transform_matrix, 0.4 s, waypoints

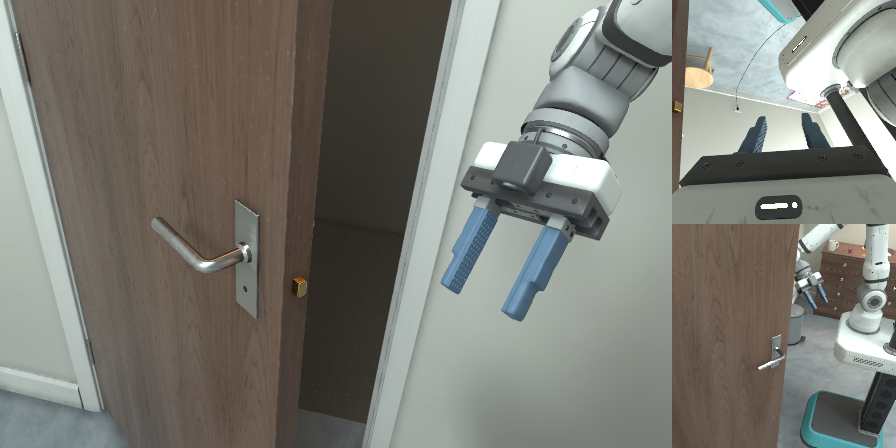R 273 160 1118, -64 30 -71, -63 -74 25, 50. Camera -75 240 1381, 83 11 -54, 19 -98 9
matrix: 0.447 -0.628 -0.636 0.273 -0.604 -0.737 0.303 0.160 -0.660 0.249 -0.709 1.118; gripper: 0.050

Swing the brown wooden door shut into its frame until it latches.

matrix: 0.817 -0.273 -0.509 0.225 -0.388 -0.912 -0.135 0.176 -0.427 0.308 -0.850 1.111
